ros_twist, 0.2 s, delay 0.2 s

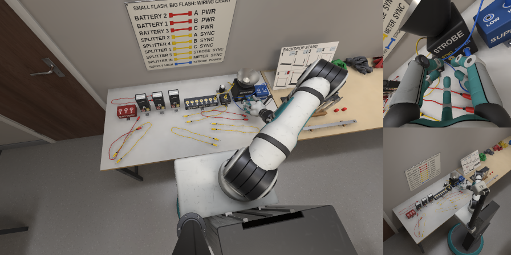R 558 -302 867, 88 16 -45, -46 2 -89, 34, tips 0 -25 147, 25 -8 146, 15 20 147, -15 20 147, -24 -8 147. Base. Camera 3 174 1741, 44 -7 -90, -17 -99 0

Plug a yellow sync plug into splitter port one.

twist: {linear: {x: -0.021, y: 0.246, z: -0.011}, angular: {x: -0.09, y: 0.65, z: 0.89}}
gripper: {position: 0.029}
thumb: {thumb_x: 0.000, thumb_y: -0.004, thumb_z: 0.005}
index: {index_x: 0.001, index_y: -0.003, index_z: 0.005}
middle: {middle_x: 0.007, middle_y: 0.013, middle_z: 0.009}
ring: {ring_x: -0.005, ring_y: 0.009, ring_z: 0.009}
little: {little_x: -0.005, little_y: 0.000, little_z: 0.007}
cmd_vel: {linear: {x: 0.000, y: 0.000}, angular: {z: 0.00}}
